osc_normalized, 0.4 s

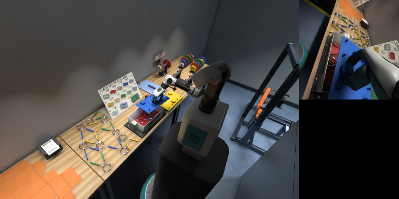R 409 -338 186, 1 3 -100, 42 91 3, 36, tips 14 21 124, 23 72 125, 5 71 126, -10 43 56, -22 42 51. Base. Camera -42 592 1099, 37 -66 -65, -84 -53 5

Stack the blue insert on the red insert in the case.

[-0.010, 0.008, 0.005, -0.004, -0.001, 0.000, 0.57, 0.000, 0.000, 0.000, 0.000, 0.000, 0.000, 0.000, 0.000, 0.000, 0.000, 0.000, 0.000, 0.000, 0.000, 0.000, -0.127, 0.361, 0.129]
